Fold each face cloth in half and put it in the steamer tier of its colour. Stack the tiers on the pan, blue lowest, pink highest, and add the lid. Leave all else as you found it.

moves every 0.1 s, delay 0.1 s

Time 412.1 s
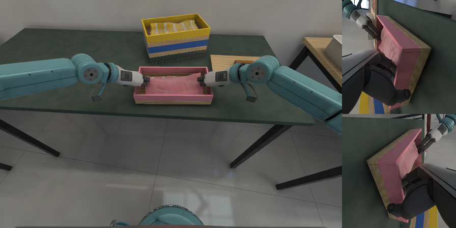C554 R540607366502576565400500502024t515527624i521566626m504567626e606567280 L465607367501577564400500502023t515472624i521434625m504434625e392547291 E500555

hold
Rt500505500i500494500m500494500 Lt500497500i500504500m500505500
hold
Ri500494499m500494499
Rt500504500i500493499m500494499 Lt500497500i500504500m500505500
Rt500504500i500494500m500494500 Li500504500m500505500
Rt500504500i500496500m500495500 Lt500497500
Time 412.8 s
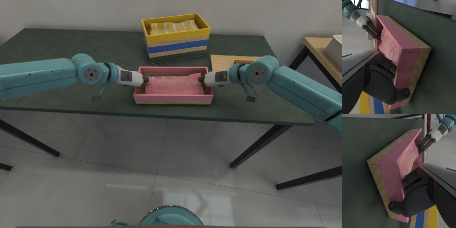C554 R540607366502576565400500502010t515533624i521558625m504559625e606567280 L465607367501577564400500502014t516469624i521439625m504440625e392547291 E500555

Rt500504500i500501500m500495500 Lt499497500i500504500m500505500
Rt500504500m500500499 Li500504500m500505500
Rt500505500 Lt500497500i500504500m499500500
Rt500505499i500496499m500497499 Lt500497500i500504500
Rt501514495i499489497m501492498 Lt500497500i500505500m500499499
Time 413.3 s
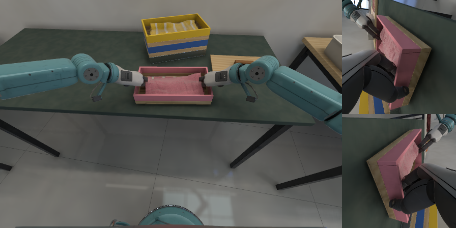C554 R540607366502576565400500502005t515538625i521558625m504557625e606567280 L465607367501577564400500502006t515465624i521444625m504444626e392547291 E500555

Rt503522490i499483494m501489496 Lt500497499i500503499m500503499
Rt503524489i499483493m501489495 Lt501488496i499509496m501507498
Rt503525489i499483493m500489495 Lt503479491i499514492m501509496
Lt503477490i499516492m501509496
Li499516493m500509496
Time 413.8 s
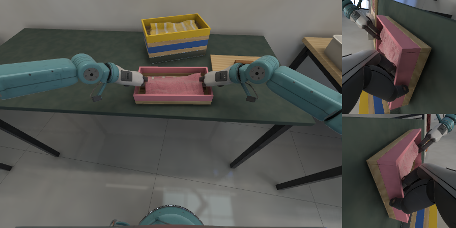C554 R540607366501576565400500502001t516539624i523554625m504555626e606567280 L465607367501576564400500502001t516462623i521446625m504446625e392547291 E500555

hold
L500500500
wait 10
R500495500 L500495500
R500490500 L500489500
R500484501 L500484500
R500482500 L499483500
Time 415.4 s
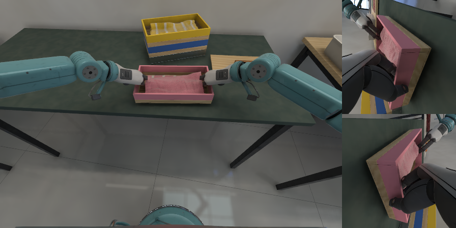C554 R540603366502576565400500502001t516538624i523554625m504555626e607565280 L466603367501577564400500502001t515462623i520446625m504446625e392545291 E500555

R500481500e503489502 L499481500
R500480500 L500479500
R501478499 L500478500
R500477499t502525488i496483492 L499479500
R500476501 L499476501t502478491m501510495e498487499
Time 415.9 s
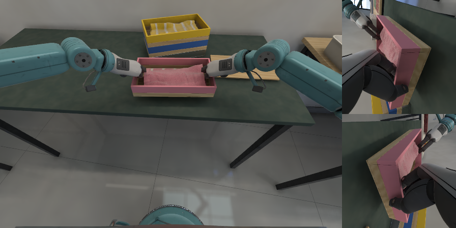C554 R540593366501576565400500502001t516539624i522555625m504555626e608561281 L465593367501577564400500502001t515462623i520446625m504446625e391541290 E500555

R500474502 L499474501e498486499
R499471502i503484493m501489495 L499472501e499487500
R498469503 L498470502500499500500e499487499
R497467504 L497467504e500486499
R497465504500500501500 L496465504
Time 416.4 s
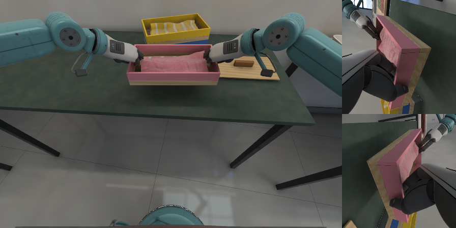C554 R539578367501576565400500502001t515538624i517554625m503555626e607554285 L465578368501577564400500502001t515462623i520446625m504446625e390534290 E500555

R498463505t502525489i503484493 L496463504
R498464505500500500500 L496465504
R499477503 L498477503
R500492501 L499491501
hold
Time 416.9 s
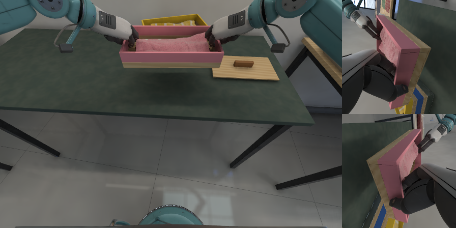C554 R538565369501576564400500501001t516538624i520554625m503555626e604549288 L464565370501577564400500502001t515462623i520446625m504446625e391529290 E500555

hold
Rt500525489
B502498501
B508494504
B516488508
B525481513
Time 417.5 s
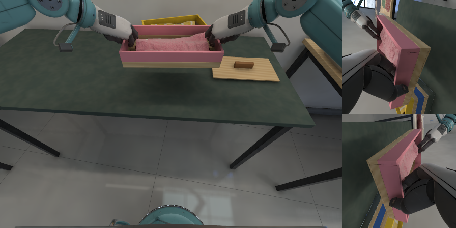C554 R538564369501576565400500502001t516538624i520554625m503555626e604549289 L464564370501576564400500502001t515462623i520446625m504446625e391529290 E500555

R501501501 B533476517
B539471520
B545467523
B549464525
B552462527
